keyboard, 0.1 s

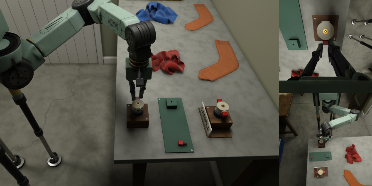R 15 587 548, 0 100 0, -100 0 -5, 15. Base. Camera 683, 3 73 68, 100 -4 0

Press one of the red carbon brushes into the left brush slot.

> w2 x15
